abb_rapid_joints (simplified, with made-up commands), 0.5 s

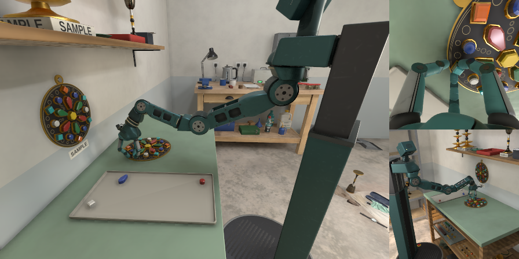R joints -34 58 53 22 -75 148, 577 390 24, 2 3 -100, -38 -92 -4, 23, tips 0 -20 152, 16 9 151, -18 10 152. Torso joints 511. Base. Camera -153 714 478, 63 -66 -40, -72 -69 0
MoveAbsJ [-34.2,57.6,53.0,22.4,-74.6,147.8], v10, fine, tool0;
g_MoveTo 22.8;
Set_thumb [0.0,-19.8,151.9];
Set_index [16.3,9.4,151.3];
Set_middle [-17.8,10.3,152.0];
Set_torso [511.1];
Set_base [0.0,0.0,0.0];

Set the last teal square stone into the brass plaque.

MoveAbsJ [-34.2,57.4,53.0,22.4,-74.5,147.7], v10, fine, tool0;
g_MoveTo 33.1;
Set_thumb [0.0,-24.1,152.4];
Set_index [21.7,12.3,152.4];
Set_middle [-21.5,12.2,152.0];
Set_base [-0.2,0.0,0.0];
